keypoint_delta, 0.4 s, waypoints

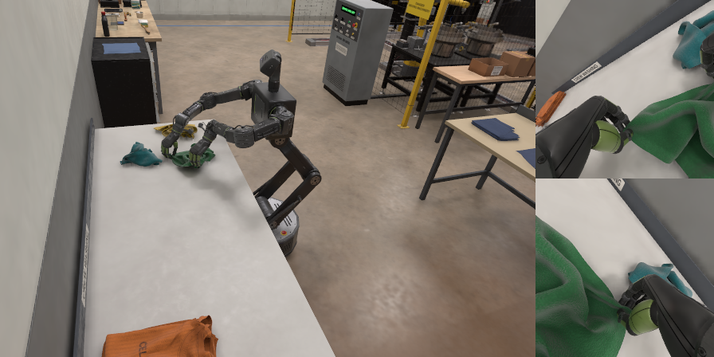R -471 1166 1808, 2 100 2, -68 3 -73, 6, tips 17 40 121, 21 60 124, 4 63 124, -13 61 122, -28 62 109. L -305 1104 1660, -6 100 -6, 70 8 71, 1, tips 18 -43 122, 22 -60 126, 4 -58 125, -12 -54 122, -28 -55 109. Base. Camera 2001, 5 58 81, 100 -8 0

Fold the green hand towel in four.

R502504502497500499506500508t500513495i499490497m500494499r500498500l500497500 L500500500496500497503501503t499489495i499511496m500503498r500499500l500499500 B500500500
